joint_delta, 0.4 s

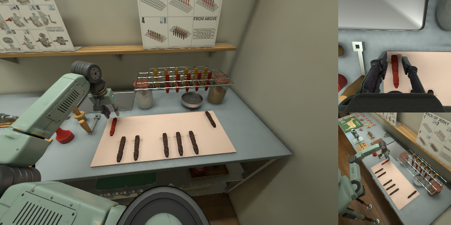R joints -77 94 72 98 87 99 158, 708 244 61, 16 0 -99, 0 -100 0, 38. Torso joints 561. Base. Head -6 43. Camera 239 -9 476, 73 -8 -68, -11 -99 0

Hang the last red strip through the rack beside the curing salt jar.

R506499509491508498505500 B500500500
